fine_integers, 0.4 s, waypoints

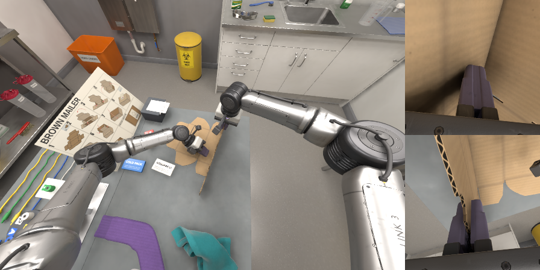R 579 -11 178, 1 5 -100, 16 99 5, 3. L 497 56 16, -16 -75 -64, -13 -63 77, 0. Base. Camera 225 14 694, 48 10 -87, 21 -98 0
57871,-1073,17812,2490,31238,746,270,49748,5599,1639,22535,-2303,-1097,0,0,0,0

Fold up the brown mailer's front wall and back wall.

58829,4221,17119,2489,31261,-4089,144,49441,5639,1119,22623,-2420,-1105,120,8,-17,0
